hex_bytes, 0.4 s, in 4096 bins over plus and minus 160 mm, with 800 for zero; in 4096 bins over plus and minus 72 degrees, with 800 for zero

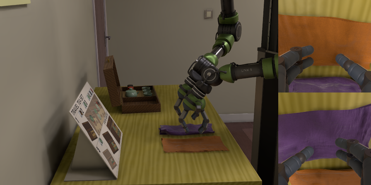R 205 547 1498, 0 100 0, 100 0 2, 37, tips 0 -28 145, 12 26 147, -12 27 147. L 208 547 1333, 0 100 0, -100 0 3, 37, tips 0 28 145, 12 -27 146, -12 -26 147. Base. Camera 619, -1 27 96, 100 3 0

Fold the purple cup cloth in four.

81A7DC92A80180180CB438008008008008008008008008007F57FA9298018007F2B4A800800800800800800800800800800800800
